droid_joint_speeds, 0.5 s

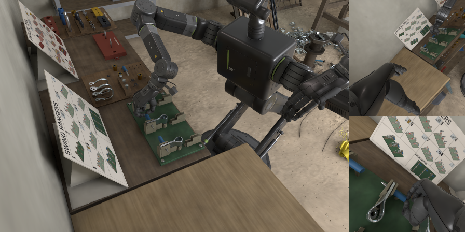R joints 124 35 -116 115 65 -75 100, 528 -137 32, 0 0 -100, 96 -26 0, 0, tips 18 37 105, 19 55 107, 6 44 73, -10 40 65, -21 39 59. L joints 128 81 -55 108 114 -108 12, 326 366 311, 0 0 -100, -87 49 0, 96, tips 15 12 123, 21 -106 124, 4 -106 125, -13 -107 122, -28 -104 102. Torso joints 172. Base. Camera 999 547 861, -48 -52 -71, -75 67 2

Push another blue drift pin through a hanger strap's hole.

[0.04, 0.05, 0.01, 0.03, 0.03, -0.01, -0.04, 1.00, 0.000, -0.005, 0.003, 0.000, 0.006, 0.003, 0.000, -0.002, -0.004, 0.000, 0.002, -0.004, 0.001, 0.000, -0.004, 0.00, 0.00, 0.00, 0.00, 0.00, 0.00, 0.00, 0.00, 0.000, 0.000, 0.000, 0.000, 0.000, 0.000, 0.000, 0.000, 0.000, 0.000, 0.000, 0.000, 0.000, 0.000, 0.000, 0.000, 0.000, 0.000, 0.000]
